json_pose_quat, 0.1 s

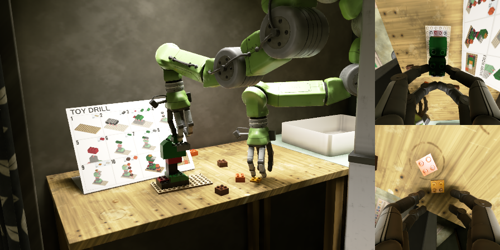R 256 -101 42, -7 -1 -100, 15 -99 0, 48, tips 18 -32 147, 18 32 146, -18 31 146, -18 -32 146. L 466 56 172, -6 -10 -99, 86 -50 0, 25, tips 18 19 146, 18 -22 146, -18 -5 141, -18 5 141. Base. Camera -233 901 427, 61 -77 -20, -79 -62 -4
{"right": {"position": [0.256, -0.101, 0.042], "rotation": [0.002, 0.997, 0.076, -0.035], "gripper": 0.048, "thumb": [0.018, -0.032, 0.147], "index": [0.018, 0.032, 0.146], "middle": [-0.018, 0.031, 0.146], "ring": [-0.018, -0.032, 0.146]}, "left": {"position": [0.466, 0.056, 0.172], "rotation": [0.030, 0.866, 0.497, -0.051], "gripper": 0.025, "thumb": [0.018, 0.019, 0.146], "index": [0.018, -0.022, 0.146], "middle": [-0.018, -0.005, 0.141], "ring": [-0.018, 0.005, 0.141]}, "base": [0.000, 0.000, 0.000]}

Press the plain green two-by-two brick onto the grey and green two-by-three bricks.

{"right": {"ring": [-0.018, -0.031, 0.146]}, "left": {"position": [0.468, 0.058, 0.171], "rotation": [0.027, 0.866, 0.497, -0.055], "gripper": 0.010, "thumb": [0.018, -0.007, 0.134], "index": [0.018, 0.016, 0.128], "middle": [-0.018, 0.015, 0.130], "ring": [-0.018, -0.014, 0.130]}}
